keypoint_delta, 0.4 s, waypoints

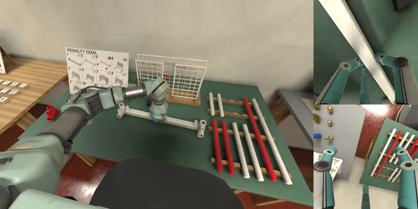R 721 258 242, 0 100 0, -92 0 40, 142, tips 0 -82 147, 71 41 147, -71 41 147. L 11 591 436, 1 100 2, 26 -2 97, 18, tips 0 32 147, 3 -7 146, -8 -8 141. Base. Head 12 47. Camera 612, 0 73 68, 100 0 0

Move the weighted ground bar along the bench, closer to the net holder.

R500500499 L500500500497501488503500512t500501500i501500500m499500500 B500500500
